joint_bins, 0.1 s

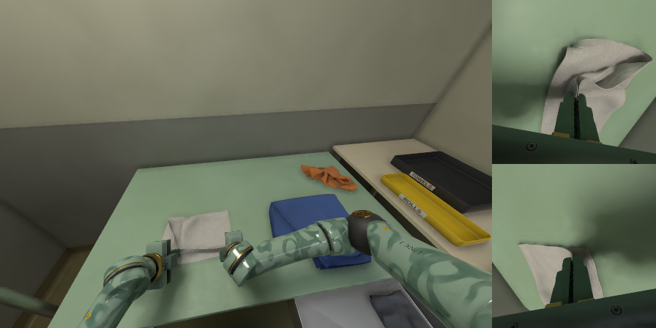R joints 60 18 -100 107 41 -92 36, 423 4 829, 58 15 -80, -81 0 -59, 2. L joints -1 23 -20 122 34 -82 -39, 423 186 830, 58 -17 -80, 81 2 59, 3. Torso joints 357. Base. Head -8 38. Camera 145 -12 1406, 78 -11 -62, -14 -99 0

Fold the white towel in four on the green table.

128 128 128 128 128 128 128 8 128 128 128 128 128 128 128 31 128 128 128 128 128 128
